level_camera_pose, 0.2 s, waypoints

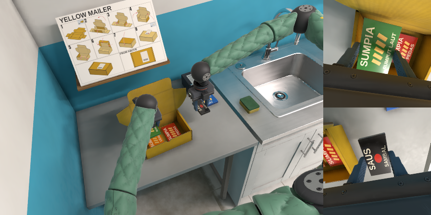R 95 832 799, 0 100 0, 92 0 40, 49. L -158 833 692, -11 96 26, 92 0 40, 73. Base. Camera 956, -8 71 70, 99 12 0
R524708450500600500592500540049 L461708423489596526592500540073 B500500500

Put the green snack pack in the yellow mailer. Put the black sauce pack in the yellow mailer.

R524708450500600500592500539039 L463708424489596524592500540066
